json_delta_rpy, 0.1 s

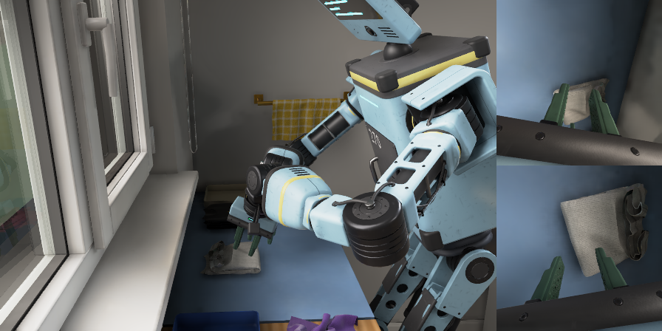R 430 -2 835, 24 2 -97, 97 -2 24, 46. L 475 162 891, 25 -28 -93, 90 -29 33, 30. Base. Camera 474 1174 1416, -1 -95 -30, -100 2 -3

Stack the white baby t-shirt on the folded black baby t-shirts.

{"right": {"position": {"x": 0.8, "y": 2.6, "z": -5.4}, "rotation": {"roll": -0.7, "pitch": 0.7, "yaw": 0.4}}, "left": {"grip": 0.28}}
